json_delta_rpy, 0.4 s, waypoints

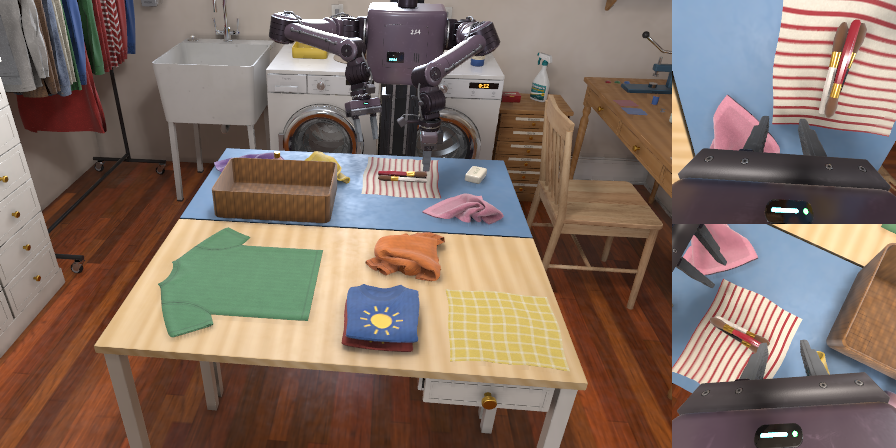R 530 -112 165, 38 21 -90, 52 -85 2, 46. L 604 81 111, -1 1 -100, -100 -1 1, 42. Base. Camera 2268 -43 870, -85 -8 -51, -10 99 0

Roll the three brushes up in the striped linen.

{"right": {"position": {"x": 25.3, "y": 25.9, "z": -26.6}, "rotation": {"roll": -4.7, "pitch": 8.0, "yaw": 18.4}, "grip": 0.36}, "left": {"position": {"x": -0.1, "y": 0.5, "z": -9.1}, "rotation": {"roll": -0.1, "pitch": -0.2, "yaw": 0.0}, "grip": 0.35}}
